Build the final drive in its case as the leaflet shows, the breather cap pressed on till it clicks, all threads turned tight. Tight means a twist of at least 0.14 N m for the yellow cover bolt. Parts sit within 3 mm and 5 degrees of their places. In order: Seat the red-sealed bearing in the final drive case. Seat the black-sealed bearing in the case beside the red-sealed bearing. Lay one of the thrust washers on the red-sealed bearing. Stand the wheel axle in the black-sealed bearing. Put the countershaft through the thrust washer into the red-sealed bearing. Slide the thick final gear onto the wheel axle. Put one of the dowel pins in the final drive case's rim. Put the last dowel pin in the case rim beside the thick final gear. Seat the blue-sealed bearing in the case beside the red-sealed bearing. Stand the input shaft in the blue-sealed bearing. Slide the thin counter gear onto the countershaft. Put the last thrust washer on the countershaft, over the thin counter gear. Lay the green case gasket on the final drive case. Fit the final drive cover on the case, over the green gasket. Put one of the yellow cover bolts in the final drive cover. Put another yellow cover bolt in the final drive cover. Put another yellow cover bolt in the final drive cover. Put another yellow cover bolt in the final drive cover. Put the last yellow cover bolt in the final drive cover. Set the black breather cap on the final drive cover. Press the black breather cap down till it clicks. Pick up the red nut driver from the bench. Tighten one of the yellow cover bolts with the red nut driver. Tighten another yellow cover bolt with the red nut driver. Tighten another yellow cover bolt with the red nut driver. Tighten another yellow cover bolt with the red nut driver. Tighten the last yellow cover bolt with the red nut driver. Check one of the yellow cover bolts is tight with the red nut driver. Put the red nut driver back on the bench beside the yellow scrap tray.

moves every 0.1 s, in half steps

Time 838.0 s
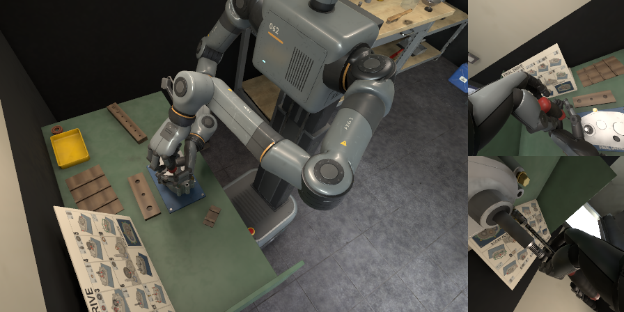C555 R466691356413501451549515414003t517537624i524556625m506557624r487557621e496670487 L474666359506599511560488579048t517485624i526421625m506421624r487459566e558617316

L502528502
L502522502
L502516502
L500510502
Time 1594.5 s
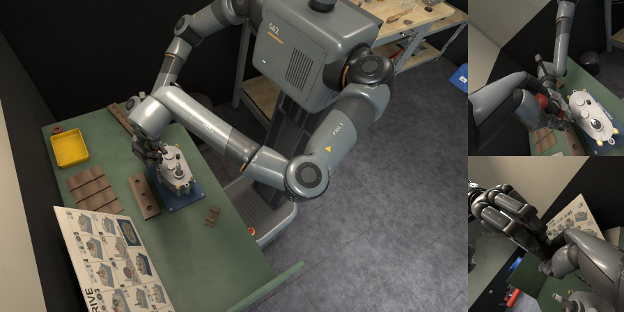C555 R464683373584500445445501416004t517536624i524557625m506557625r486557621e476654491 L459669376501600500561499421038t517480623i526426625m506425624r487460565e553627322

L502500504500394500500
L498498504500392502500i500499500
L496500504500390502500
L498500502500390502500t500499500i500501500
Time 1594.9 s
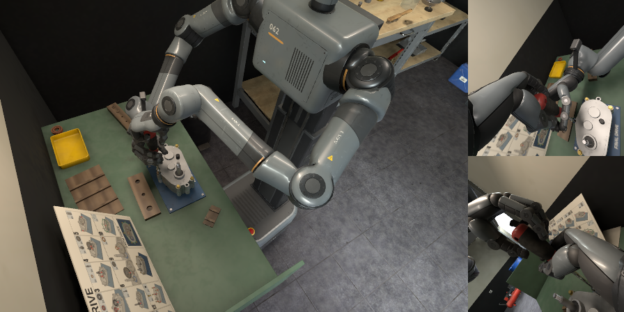C555 R464683373584500445445500416004t517536624i524557625m506557625r486557621e476654491 L459669376501600501599499489041t517482624i526424625m506424624r487460566e557637324

L500498502500420502500t500493500i499507500m500506500
L500498502498464502500t500489500i499511500m500511500
L502500500498494500500t500496500i500502500m500502500
Li500502500m500501500
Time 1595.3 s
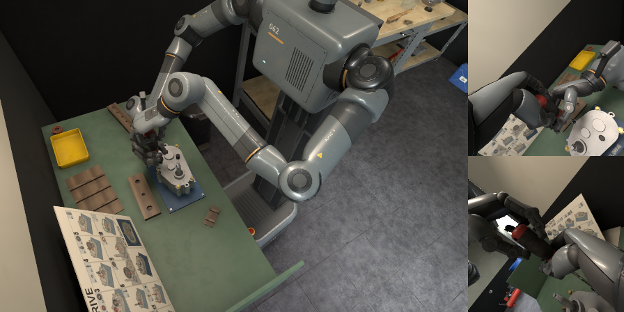C555 R464683373584500445445500416004t517536624i524557625m506557625r486557621e476654491 L459669377501600501597499525026t517475624i525432625m506432625r487460566e554640328

L500500498500504500500t500503500m500503500
L500500500500504500500t500496499i500505499m500504499
L500500500500530500500t500492499i500506499m500505499r500500497
L500500500500572500500t500493499i500504499m500502499
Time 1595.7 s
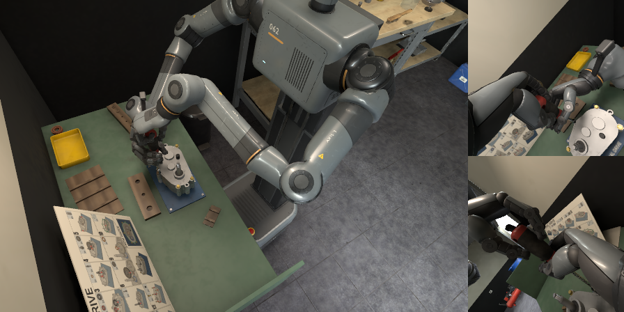C555 R464683373584500445445500416004t517536624i524557625m506557625r486557621e476654491 L459669377501600500599499515026t517475623i525433625m506433624r487460566e555639327

L502500498500600500500t500493498i500504499r500500497
L502500496502606500500t500494498i500503499m500503499r500500497
L500500496502606500500t500493498i500503499m500504499r500500497
L498498498502606502500t500492499i500504500
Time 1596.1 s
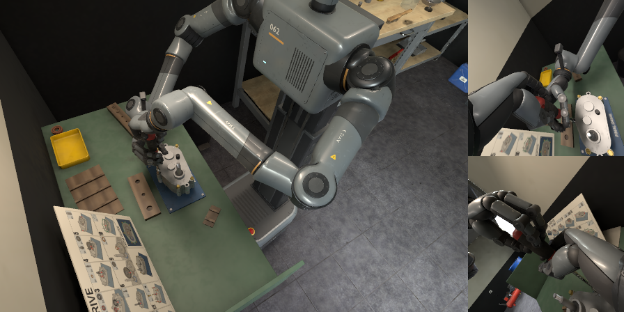C555 R464683372584501445445501416005t517536624i524558625m506557625r486557621e476654491 L459669376501600500581499442019t518471622i525437624m506433624r487459562e557631321

L498500500502606500500t500495499i500501500m500503499
L498500500502606500500t500503501i501494501m500498500r500500502
L498500500502582500500t499511501i501488501m500493501r500500505
L500500502502540500500t498513502i501487501m500491501r500500506
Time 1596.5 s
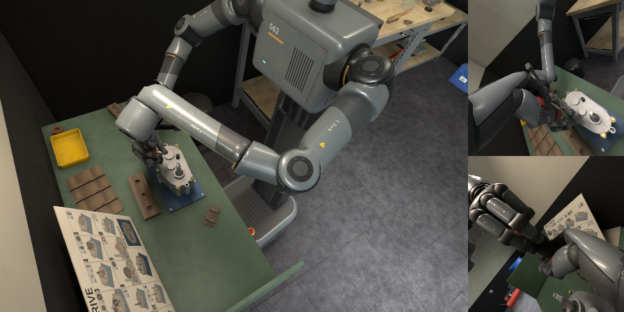C555 R464683373584500445445501416004t517537624i524558625m506557625r486557621e476654491 L459669376500600500522500403024t518472623i525432624m506431624r487460563e546626327

L502500500500482498500t499513500m500492500
L502500500500426498500t499506500m500496500
L504500498500398500500t500502500m500499500
L506500500500396500500e556540478
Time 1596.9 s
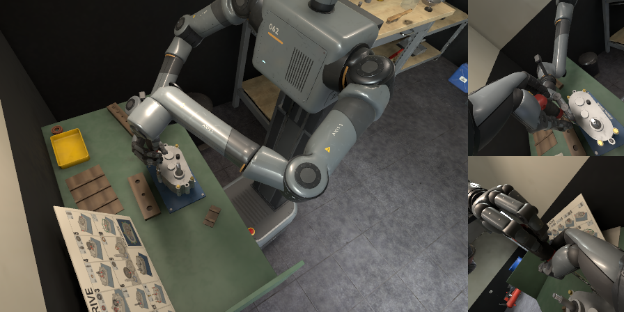C555 R464683373584500445445500416004t517537624i524557625m506557625r486557621e476654491 L459670376501600500560499420043t517483623i526424625m506423625r487460567e553628322

L502500504500396500500e540556501
L498500506500392502500
L498500504500390502500
L498500502498390502500
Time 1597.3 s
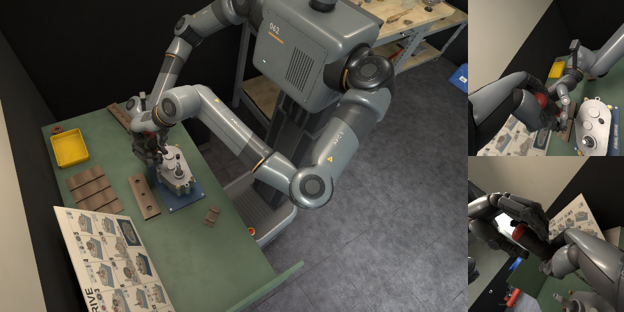C555 R464683373584500445445501416004t517537624i524557625m506557625r486557621e476654491 L459669376501600501599499487043t517483624i526424625m506424625r487460567e558638324

L500500500498414502500
L500498502498458502500
hold
hold
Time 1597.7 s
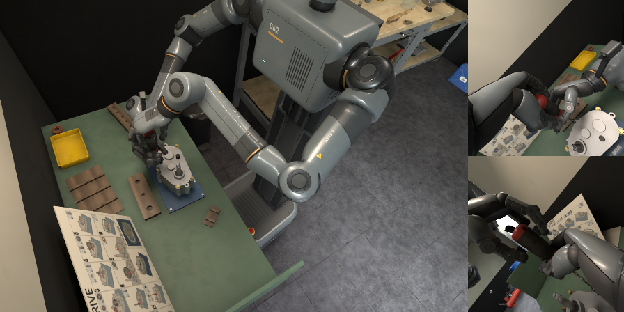C555 R464683373584500445445500416004t517537624i524557625m506557625r486557621e476654491 L459669376500600501596500526043t517483624i526424625m506424625r487460567e554642330

hold
hold
L500498500500536500500
L498498500500570500500
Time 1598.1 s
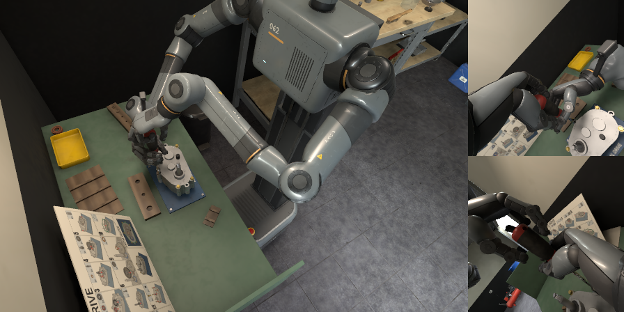C555 R464683373584500445445500416004t517537624i524557625m506557625r486557621e476654491 L459669377500600500599500516043t517483624i526424625m506424625r487460567e555641328

L500498498500582500500
L500498496502578500500t500496500i500503500m500503500
L500498498502550500500t500491500i499509500m500509500
L500498500502520500500t500497500i500502500m500501500
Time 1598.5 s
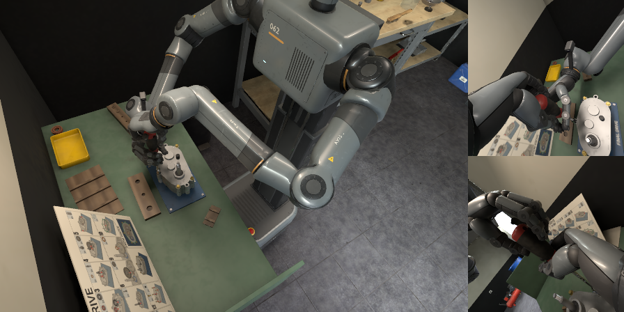C555 R464683372584500445445501416004t517537624i524557625m506557625r486557621e476654491 L459669376500600500594500465036t517480624i526427625m506427625r487460567e558636323

R500500502 L500500502500506500500t500493499i500503499m500503499r500500499
L500500502500504500500t500497500i500504500m500504500r500501500
L500500500500504500500t500496500m500505500
L500500498502510500500t500497500m500504500
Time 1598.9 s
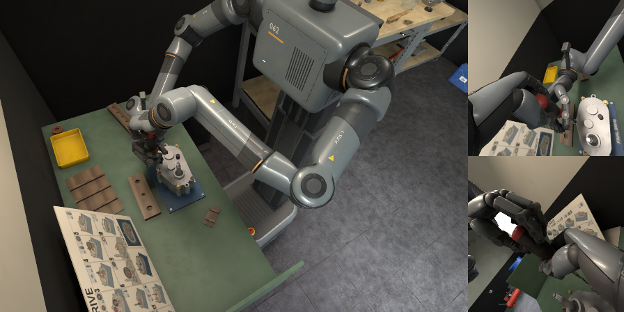C555 R464683373584500445445500416004t517537624i524557625m506557625r486557621e476654491 L459669376500600500592500461027t517475624i525432625m506431625r487460567e558635323

L502500498500538500500i500501499m500500499
L502500498500568500500t501493498i500502499m500502499r500499498
L500500500500582500500t501487497i500506498m500506498r500500497
L498500500502586500500t501490498i500505499m500505499r500500498
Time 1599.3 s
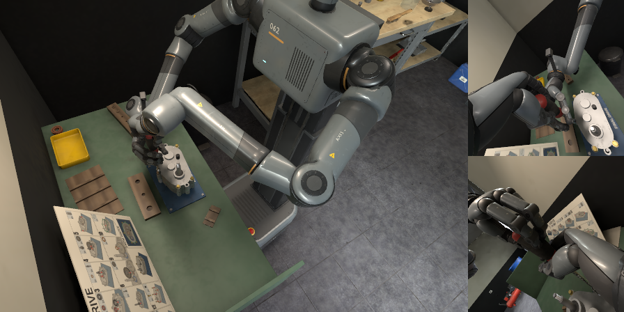C555 R464683373584500445445500416004t517537624i524557625m506557625r486557621e476654491 L459669376500600500568500426022t517471623i525433624m506432624r487460565e555631323

L498498500502588500500t500499500i500501500m500501500r500501501
L500500502500582500500t499505501i500498500m500498500r500500502
L500502502500552500500t499507501i500496500m500496500r500500502
Lt499507500i500495500m500496500
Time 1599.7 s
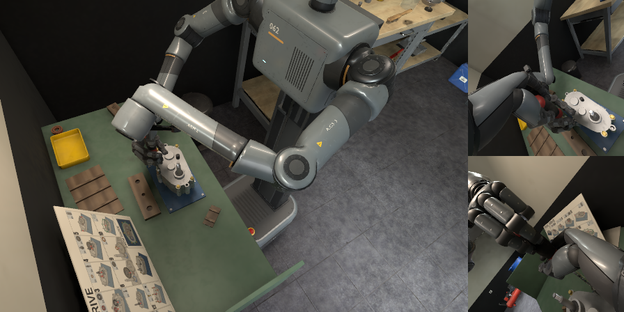C555 R464683373584500445445501416004t517537624i524557625m506557625r486557621e476654491 L458669376500600500519500402024t517473623i525433624m506432624r487460566e545627329

L502500498t500505500i500495500m500496500
L504500498500488500500t500507500i501494500m500494500
L502500498500452500500t500508500i501492500m500492500
L500500500500414498500
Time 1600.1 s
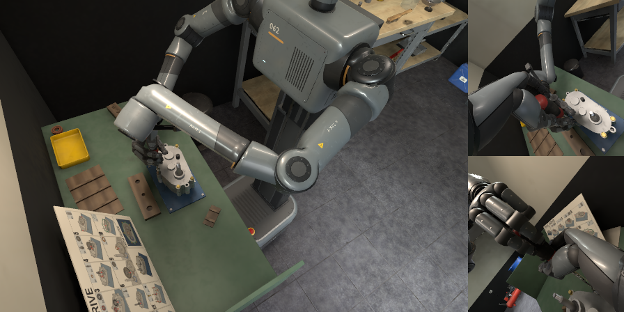C555 R464683373584500445445501416004t517537624i524557625m506557625r486557621e476654491 L459669376500600500533500406039t517481624i526425624m506425624r487460567e548628327

L500500500500398500500
L502500502500396502500
L502500504500396502500
L500500504500396500500t500497500i500501500m500501500r500499500
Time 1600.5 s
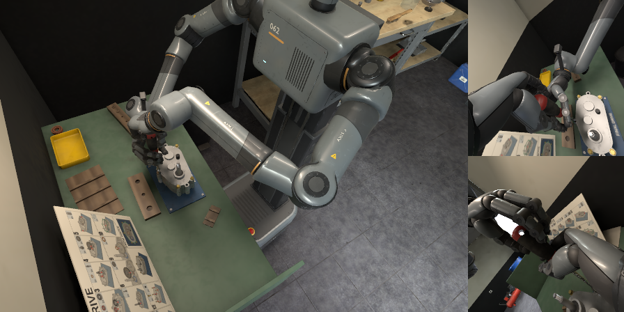C555 R464683372584501445445500416004t517537624i524557625m506557625r486557621e476654491 L459669376501600500590499456046t517484623i526422624m506421624r487460567e557632321

L498500504500394500500t500492500i499507500m500507500
L498500502500394502500t500487500i499511500m500511500
L500498500498428502500i499511500m500511500
L500498500498474502500t500499500i500499500m500500501
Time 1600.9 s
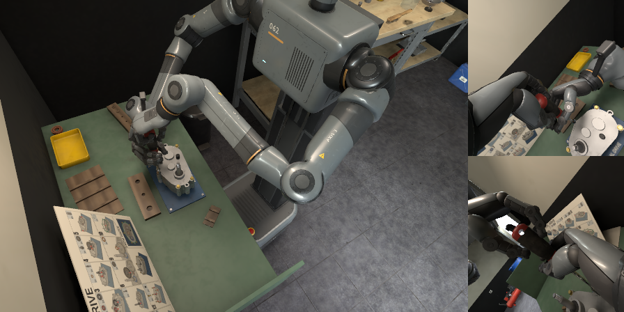C555 R464683373584500445445500416004t517537624i524557625m506557625r486557621e476654491 L459669376501600501597499523028t516475624i526430624m506430624r487459567e554639328

L500500500t501495499i500500499m500500499r500500498
L502500498500504500500t502490497i500502499m500502498r500500497
Lt501489497i500505499m500505498
L500498500500506500500t501490498i499506500m500506499r500500497
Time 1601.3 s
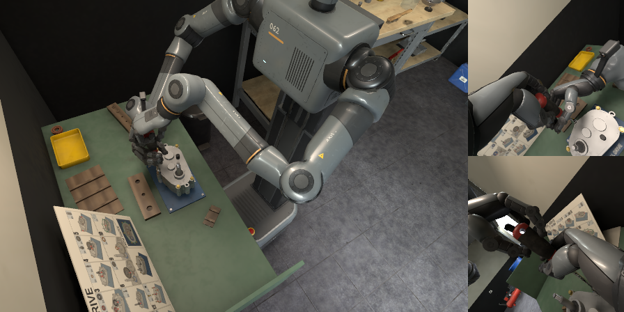C555 R464683373584500445445501416004t517537624i524557625m506557625r486557621e476654491 L459669376500600501597500523026t517472623i526429624m506429624r487459564e554639328

L500500502500540500500i499507499r500500497
L500500502500580500500m500506499
L502500498500600500500t500490498r500500497
L502502494500606500500t500492498i500504499m500506498
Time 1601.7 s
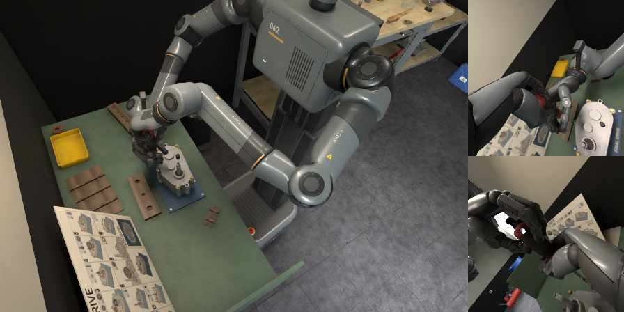C555 R464683373584500445445500416004t517537624i524558625m506557625r486557621e476654491 L459669377501600500597499474019t518468622i525435623m506431624r487459561e557634322

L500502496502606500500i500502500m500507498r500500497
L498502498502602500500
L498502500502602500500t500497499m500503499r500500499
L500502500502604498500t500499500i500499500m500499500r500500502
